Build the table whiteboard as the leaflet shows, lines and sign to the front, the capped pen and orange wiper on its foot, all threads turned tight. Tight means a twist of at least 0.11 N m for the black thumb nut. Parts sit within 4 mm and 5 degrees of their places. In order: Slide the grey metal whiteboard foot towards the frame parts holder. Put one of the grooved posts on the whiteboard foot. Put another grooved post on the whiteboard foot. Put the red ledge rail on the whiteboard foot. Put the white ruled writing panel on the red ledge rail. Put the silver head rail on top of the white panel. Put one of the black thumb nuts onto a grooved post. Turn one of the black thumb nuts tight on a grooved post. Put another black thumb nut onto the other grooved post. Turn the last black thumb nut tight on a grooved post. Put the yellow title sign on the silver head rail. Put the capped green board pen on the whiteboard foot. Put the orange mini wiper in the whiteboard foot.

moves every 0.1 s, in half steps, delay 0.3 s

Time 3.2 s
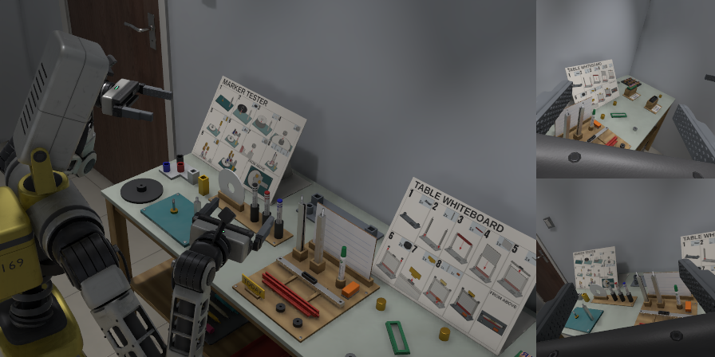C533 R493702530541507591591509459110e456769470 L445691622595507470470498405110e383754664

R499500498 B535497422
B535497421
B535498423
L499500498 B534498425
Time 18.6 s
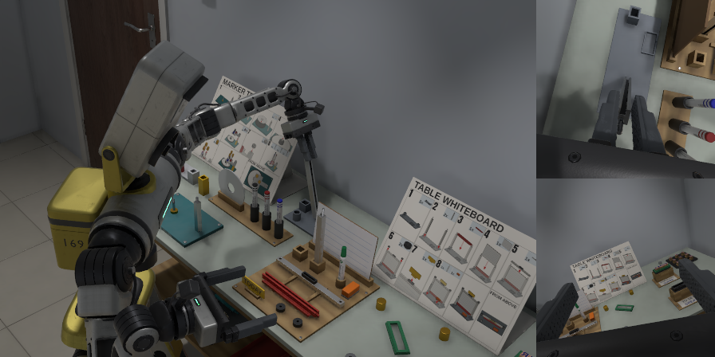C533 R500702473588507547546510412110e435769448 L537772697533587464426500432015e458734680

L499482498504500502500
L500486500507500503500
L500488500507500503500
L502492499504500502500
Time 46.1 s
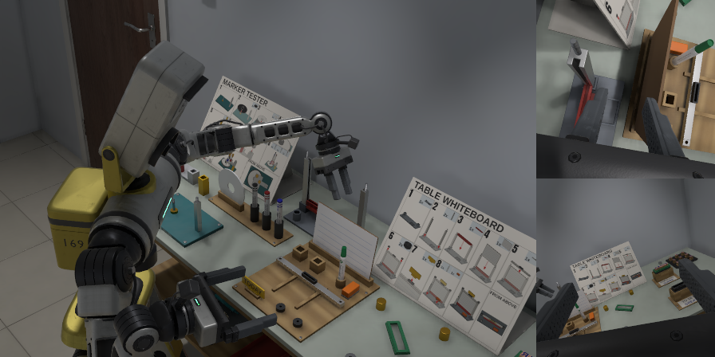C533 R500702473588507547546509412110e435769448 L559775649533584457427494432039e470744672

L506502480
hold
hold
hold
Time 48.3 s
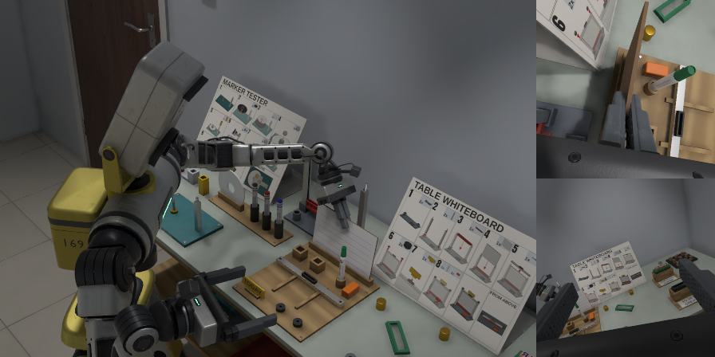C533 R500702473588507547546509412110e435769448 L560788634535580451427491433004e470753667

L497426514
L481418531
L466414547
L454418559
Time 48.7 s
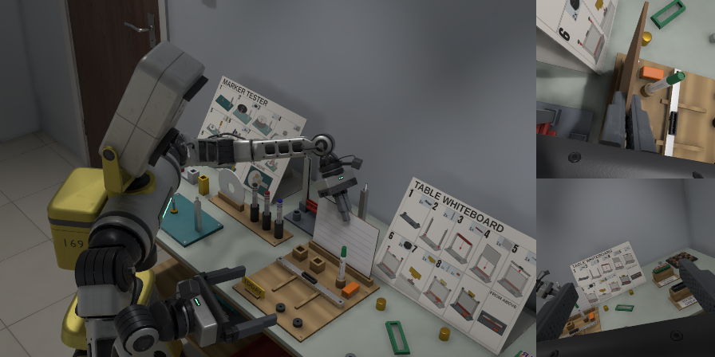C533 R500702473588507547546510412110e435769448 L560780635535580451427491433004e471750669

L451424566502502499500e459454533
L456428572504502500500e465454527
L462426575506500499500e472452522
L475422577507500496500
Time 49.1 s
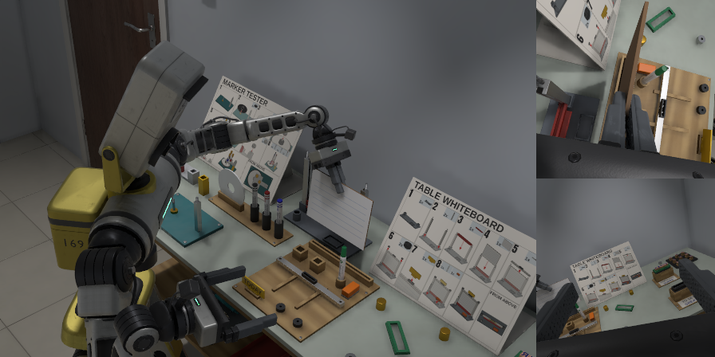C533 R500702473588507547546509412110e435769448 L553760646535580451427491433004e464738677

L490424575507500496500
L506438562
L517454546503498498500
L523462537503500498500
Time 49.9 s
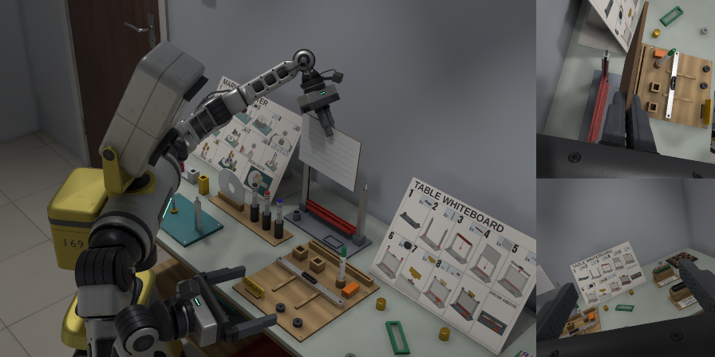C533 R500702473588507547546509412110e435769448 L550734673537582457426498433004e471725677

L507498503
L501498502502498499500
hold
hold
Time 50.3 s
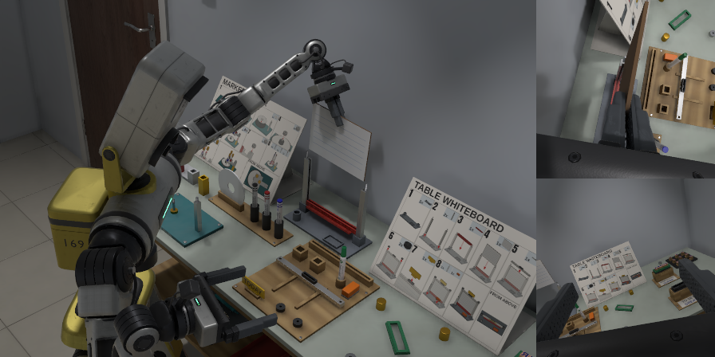C533 R500702473588507547546509412110e435769448 L556732677538582458426500433004e478723674

hold
hold
hold
L499498498
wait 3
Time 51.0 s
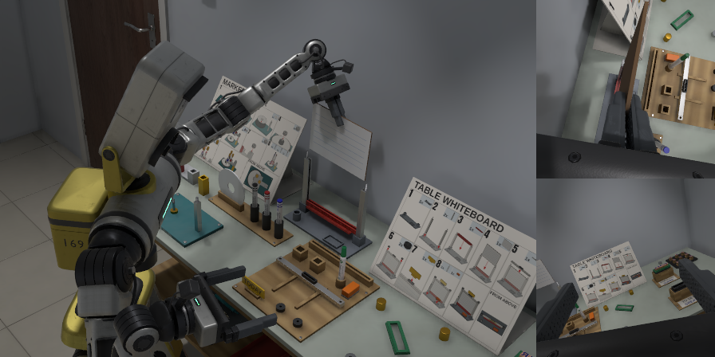C533 R500702473588507547546509412110e435769448 L556731677539583459427500432004e478723674

L498514501
L498530501501500502500
L497532502
L498524501
L498516501
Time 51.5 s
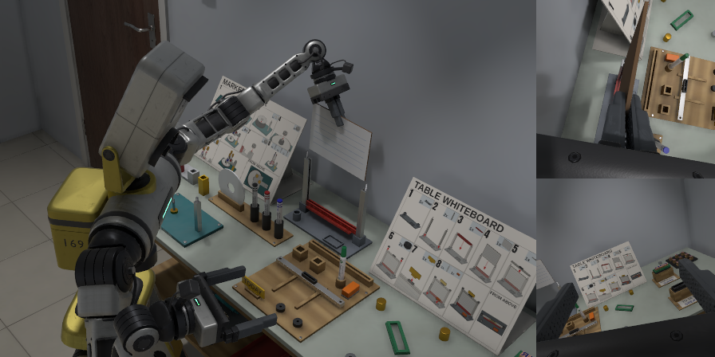C533 R500702473588507547546510412110e435769448 L555734677538583459427500432004e477724674

L500510500
L503508498
L504508495
L502508496
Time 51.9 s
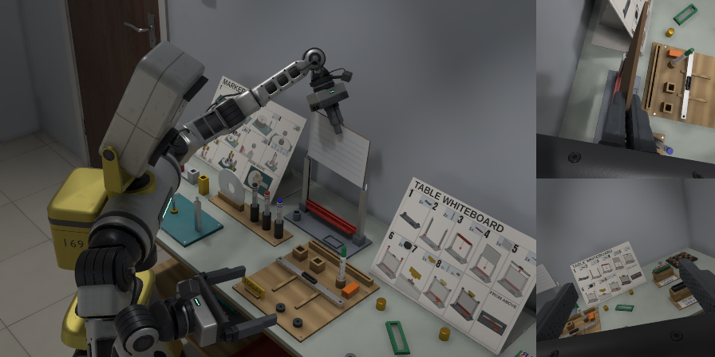C533 R500702473588507547546509412110e435769448 L555738678538583459427500432004e475726675

L502508499
L498510501
L498510501
L498506501
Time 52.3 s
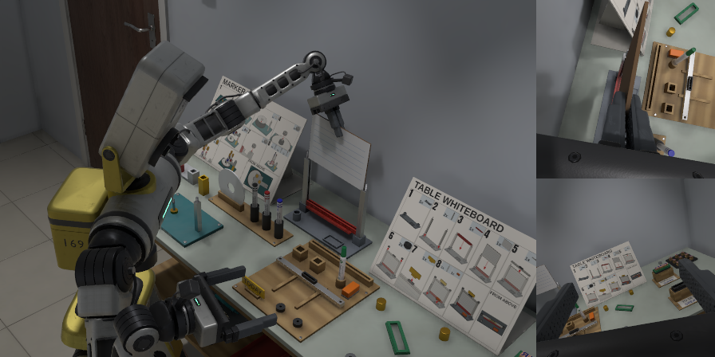C533 R500702473588507547546509412110e435769448 L556740677538583459427500432004e475726675

hold
hold
L500498500
L500500500
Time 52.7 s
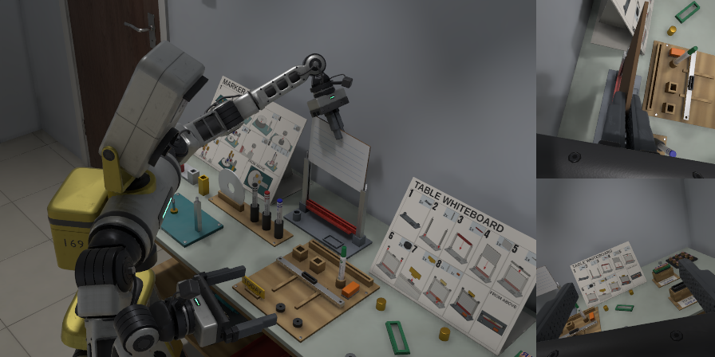C533 R500702473588507547546509412110e435769448 L556742677538583459427500432004e474727676

L496514505496500498500
L493532507494500494500
L494552506e475524506
L498564501e482526502
L502574499
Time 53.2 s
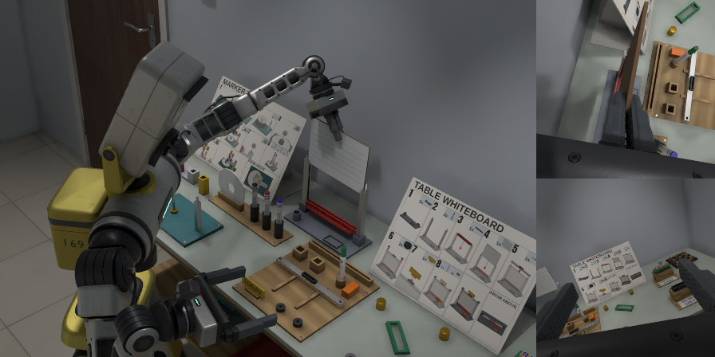C533 R500702473588507547546509412110e435769448 L555746678540581457427500432004e471728677

L498576501
L498576501
L500574500
L500564500
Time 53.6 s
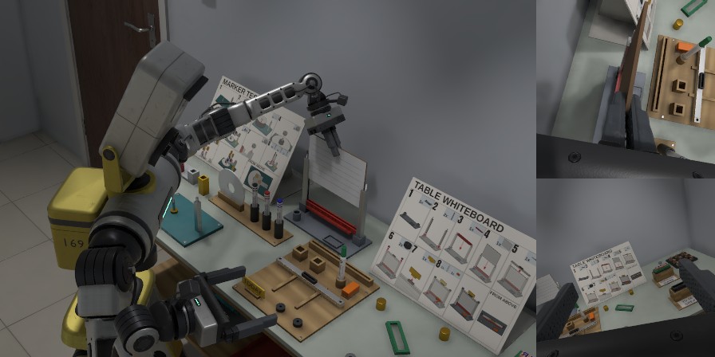C533 R500702473588507547546509412110e435769448 L555761678540581457427500432004e467733677

L500552500
L500534500
L499524498
L498510501
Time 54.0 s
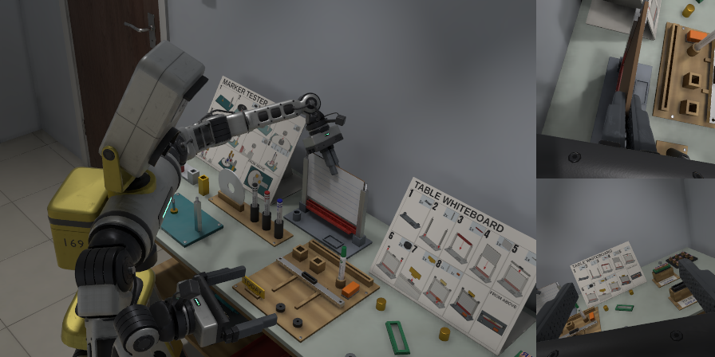C533 R500702473588507547546510412110e435769448 L555775678540581457427500432004e466738676

hold
hold
hold
L500500500500500500530
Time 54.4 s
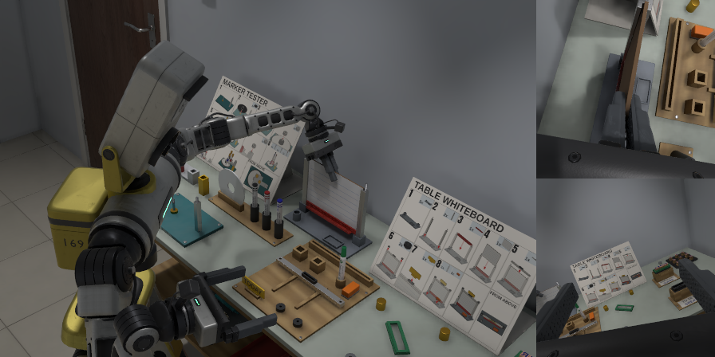C533 R500702473588507547546509412110e435769448 L555778678540581457427500432004e466739676

hold
hold
hold
L494490506
L485470514
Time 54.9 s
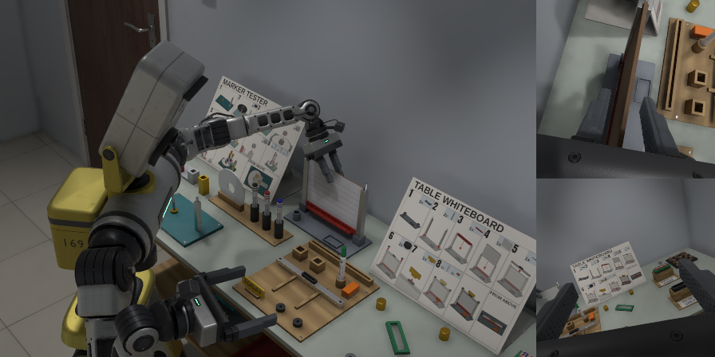C533 R500702473588507547546509412110e435769448 L555778678540581457427500432034e466739676

L478454514501500502500
L477448505
L477454486
L481466462501500502500e471482514
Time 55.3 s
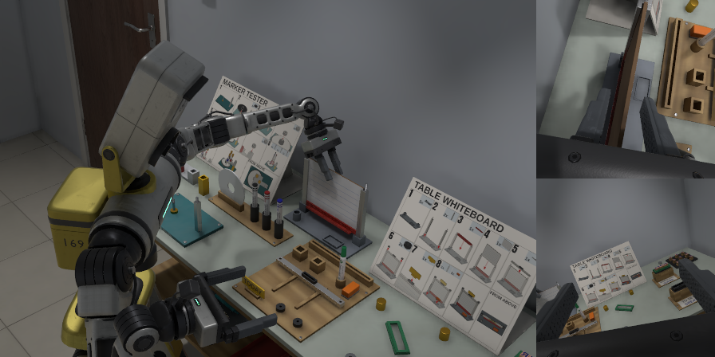C533 R500702473588507547546509412110e435769448 L553774680540581457427500432034e463736678

L485486434502502503500e469496507
L485506412502502503500e472508504
L483524405502500503500
L481538406504500502500
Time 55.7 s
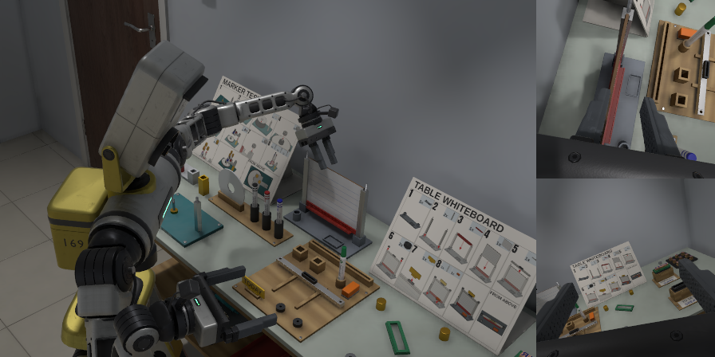C533 R500702473588507547546509412110e435769448 L548765675539582458427500432034e457732680

L478546408
L475552412502500503500
L474558417502500503500
L474562420502502503500
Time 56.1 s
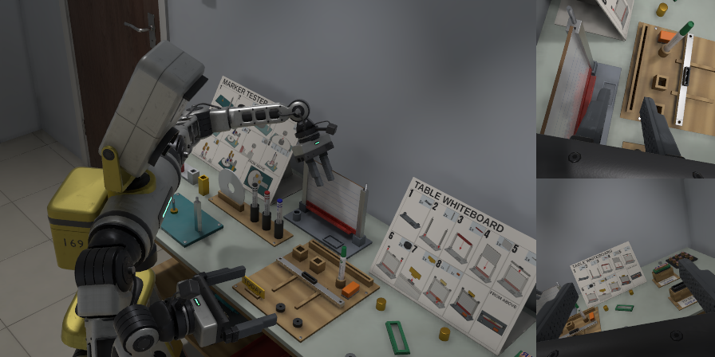C533 R500702473588507547546509412110e435769448 L544771655537584460426501432034e452736680

L471566424502502503500
L469568427502500503500
L468572430e494544483
L468574433503500501500e493550478
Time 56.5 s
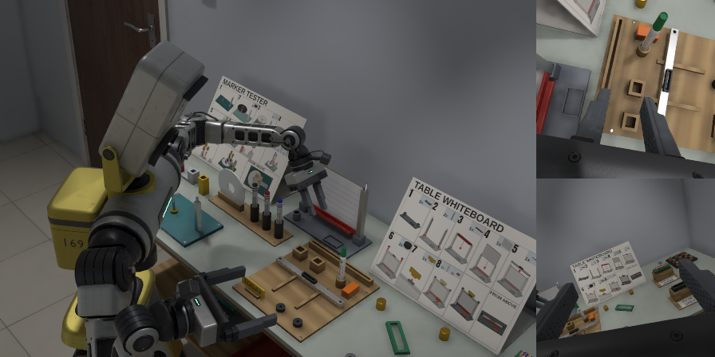C533 R500702473588507547546509412110e435769448 L538784637535586462426500433034e450741679

L473568441504500502500e497548476
L481556455
L489538471501502502500
hold
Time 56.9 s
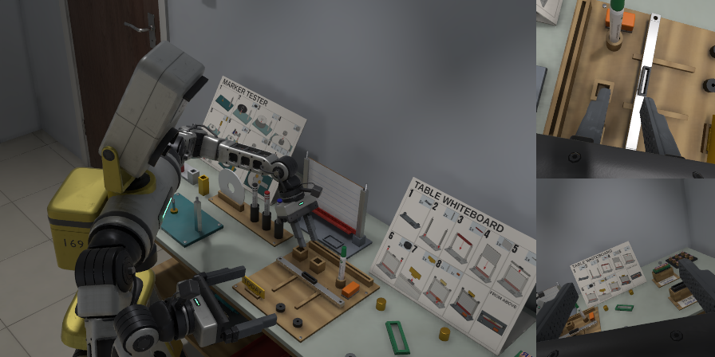C533 R500702473588507547546509412110e435769448 L531800622534587464426500433034e449751675

hold
L498500501
hold
L505510497500498500500
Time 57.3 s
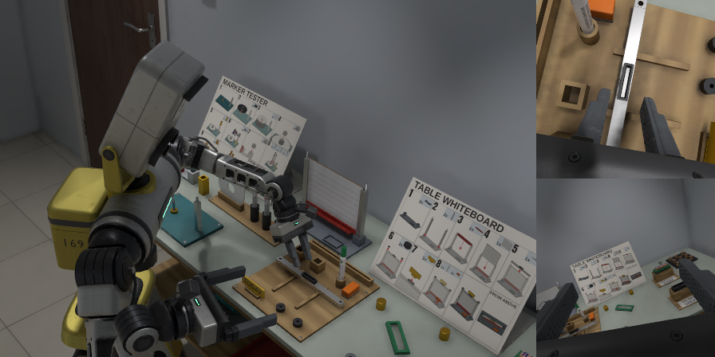C533 R500702473588507547546509412110e435769448 L530806616533587464426500433034e449754672

L513530490
L517544485500498500500
L518548479
L516542481
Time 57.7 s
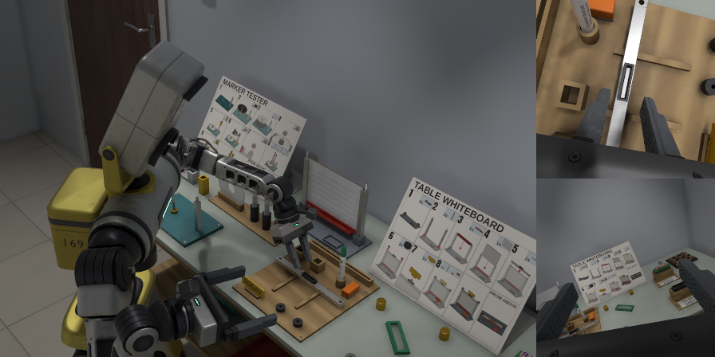C533 R500702473588507547546509412110e435769448 L531809616533588464426500433034e450757671

L512532485
L507520493
L505508497
hold
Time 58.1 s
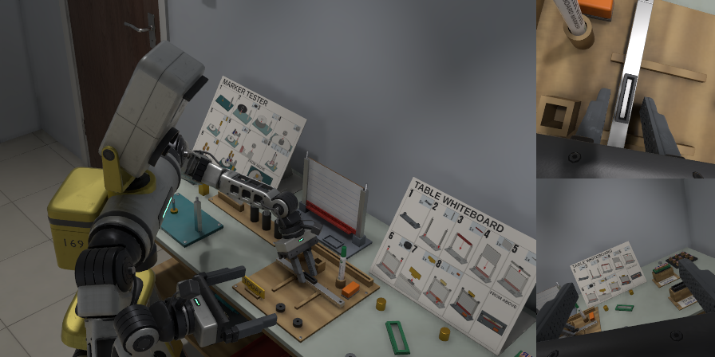C533 R500702473588507547546510412110e435769448 L534819612533588464426500432034e453763665

hold
L498500501
L498500501500500500466
hold
hold
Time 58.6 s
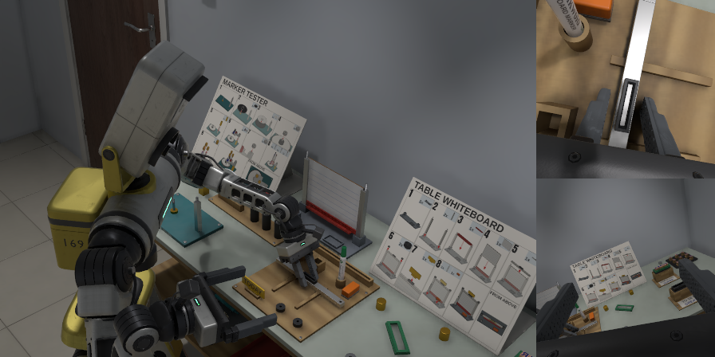C533 R500702473588507547546509412110e435769448 L534820611533587465427500432034e453764665

hold
L500488500
L500468500
L502440503
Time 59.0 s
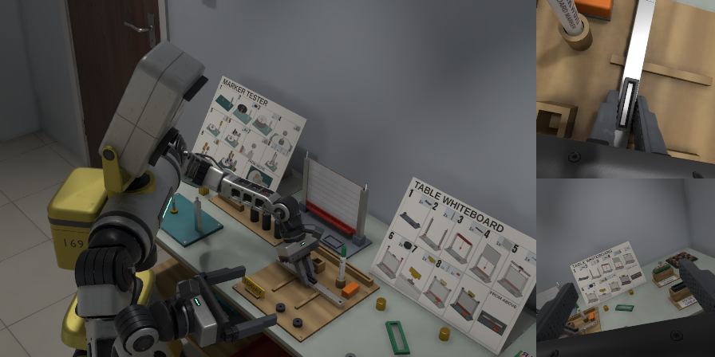C533 R500702473588507547546509412110e435769448 L534820611533587465427500432017e453764665

L503416505
L506400513
L509396522
L511398533e513456525
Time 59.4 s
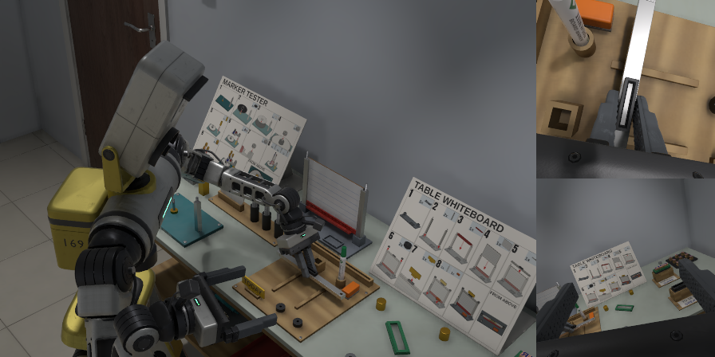C533 R500702473588507547546509412110e435769448 L535808612533588465427500432017e454759668

L516404544
L519412557
L522420569
L524432580
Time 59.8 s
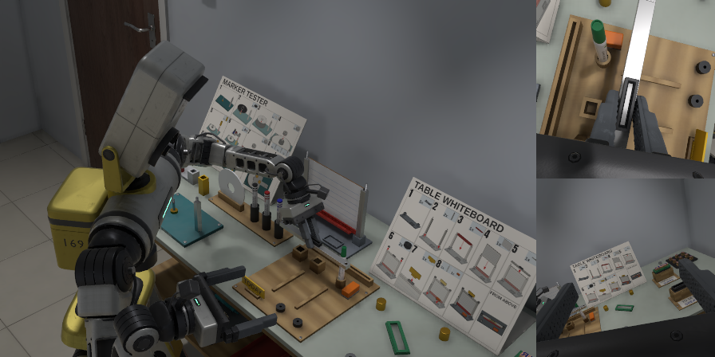C533 R500702473588507547546510412110e435769448 L537786619533588465427500432017e457749674

L525442586
L527450592e505472508
L525458597e510476505
L525466600e512478504
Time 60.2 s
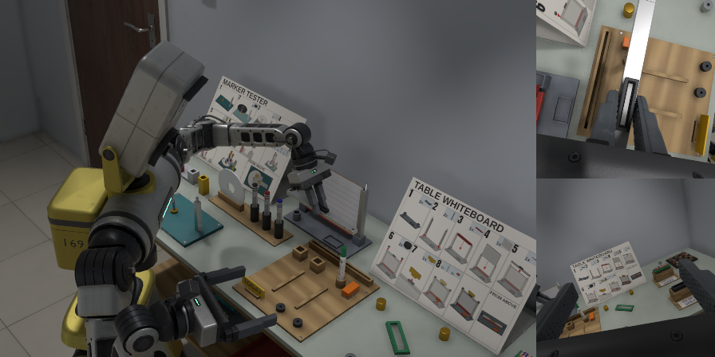C533 R500702473588507547546510412110e435769448 L542770636533587464426500432017e458739678

L523472601e515480502
L526480602e526488496
L527490603
L527504592
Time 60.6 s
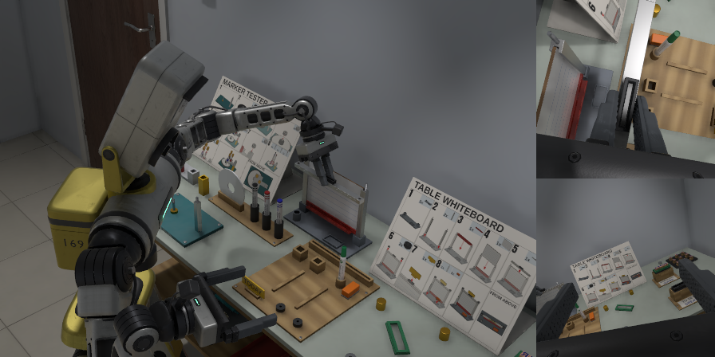C533 R500702473588507547546509412110e435769448 L548762657533587464426500432017e460735679

L525516570
L519518542
hold
hold
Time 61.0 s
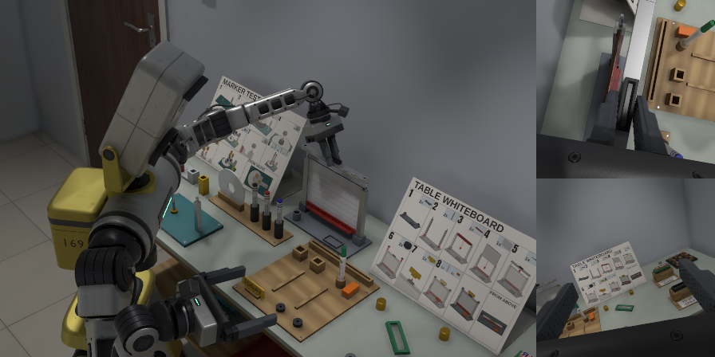C533 R500702473588507547546509412110e435769448 L553762676533587464426500432017e468734676

L500500500
hold
hold
hold
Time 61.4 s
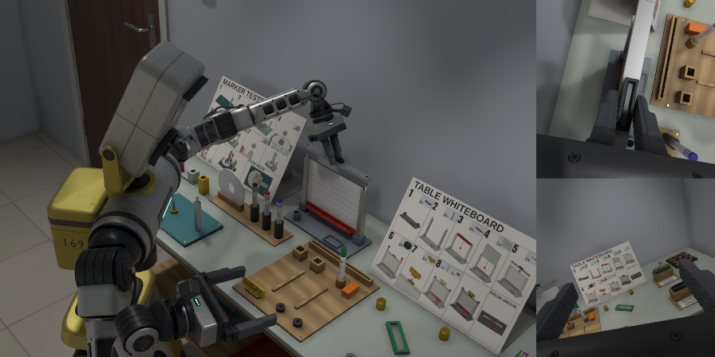C533 R500702473588507547546509412110e435769448 L554764678533587465426500432017e470734676

L500506500
L500512500
L500516500
L500514500
L500514500
L500512500
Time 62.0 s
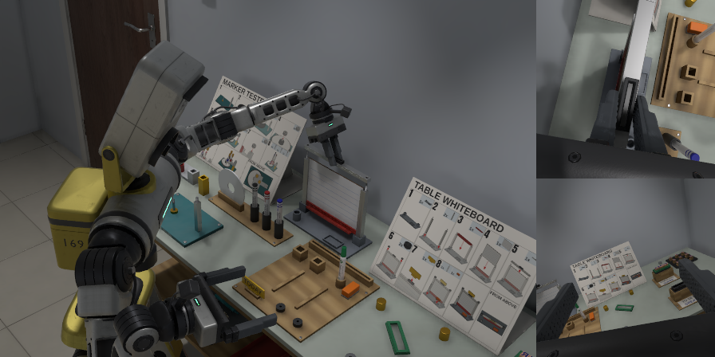C533 R500702473588507547546509412110e435769448 L554765678533587465427500432017e470735675

L500508500
hold
hold
hold
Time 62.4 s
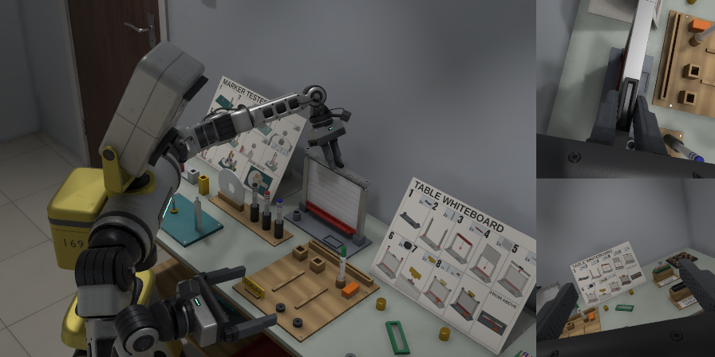C533 R500702473588507547546509412110e435769448 L554768678533587465426500432017e469736675

L500512500
L500524500
L500522500
L500514500
hold
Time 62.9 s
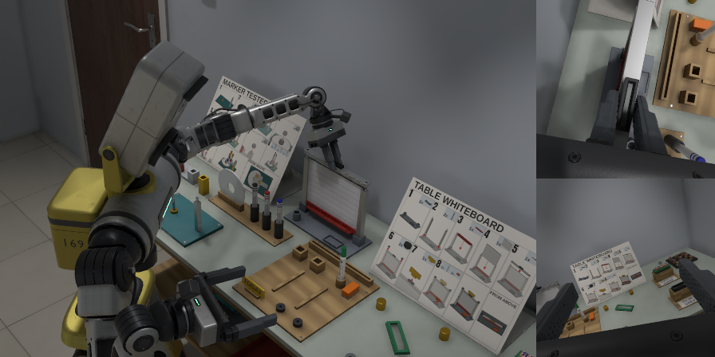C533 R500702473588507547546509412110e435769448 L554770678533588465426500432017e469736675

L500502500
hold
hold
L500500500500500500519
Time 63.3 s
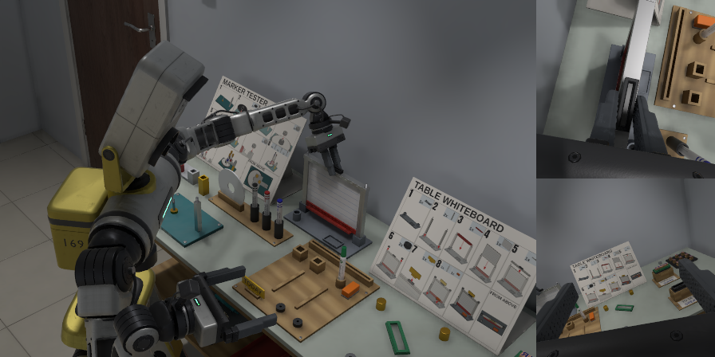C533 R500702473588507547546509412110e435769448 L554773678533587465427500432017e469737675

hold
hold
hold
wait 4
L496490505500498500500
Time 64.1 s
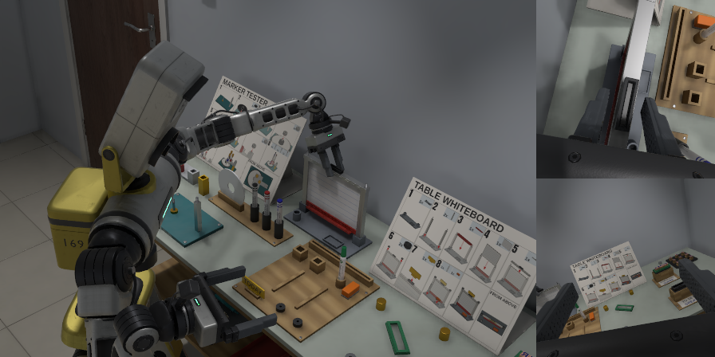C533 R500702473588507547546509412110e435769448 L554773678533587465427500432036e469737675

L489472512
L484454512501492502500
L483446503503484505500
L483438487504476507500e476474515
L483430468505468508500e476470515
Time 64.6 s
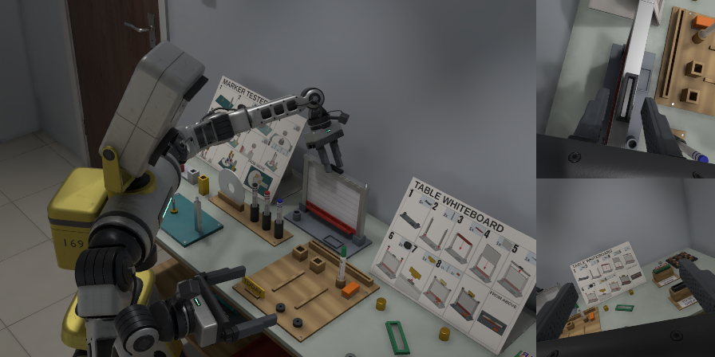C533 R500702473588507547546509412110e435769448 L552767680534588466429500430036e467734677

L478432450506466510500e478468514
L473444434506466510500e477470512
L471466424505464508500
L470486415504464510500
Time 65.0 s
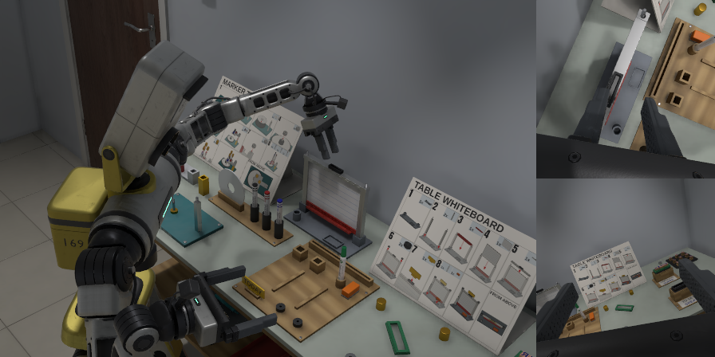C533 R500702473588507547546510412110e435769448 L548753674534591477445500416036e462728680

L468508411502466511500
L467528410502466511500
L467544412500466512500
L467552417500466512500
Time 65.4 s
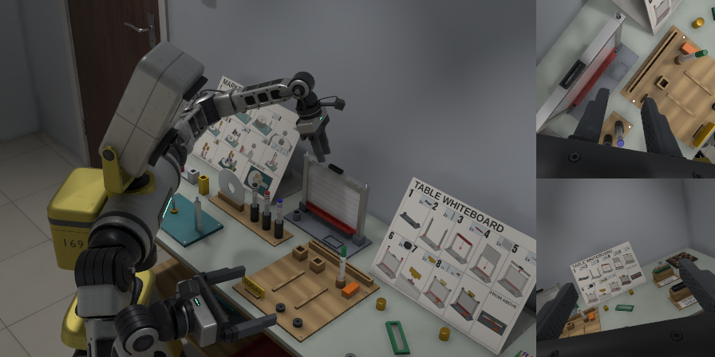C533 R500702473588507547546509412110e435769448 L542749656532594490469501405036e460724681

L469560420500466512500
L470566425500466512500
L471568426499466510500
L470570429497466511500e528542473
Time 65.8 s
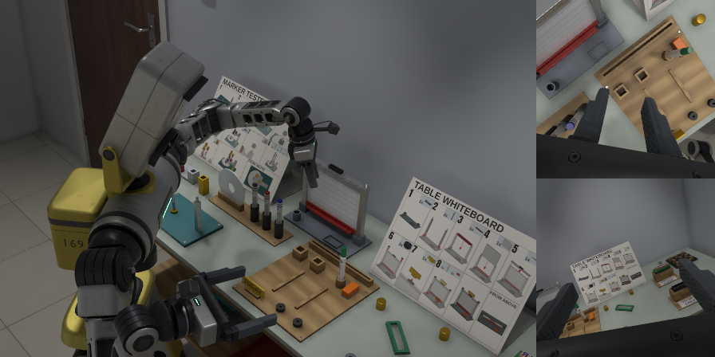C533 R500702473588507547546509412110e435769448 L535759640527596498490500400036e463729679

L470574429497468511500e527530476
L471576431497468511500e527534471
L471576431496468509500
L471574431496468509500
